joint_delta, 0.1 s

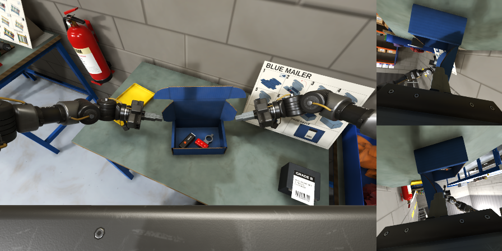R joints 56 49 -83 79 -34 42 34, 521 -210 157, 0 92 -40, -100 0 0, 0. L joints 64 41 -107 81 1 42 53, 521 120 157, 0 -96 -27, 100 0 0, 0. Torso joints 863. Base. Head 0 58. Camera 118 0 744, 53 0 -85, 0 -100 0

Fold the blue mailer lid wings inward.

R478499517554515451522500 L499488489540512450505500
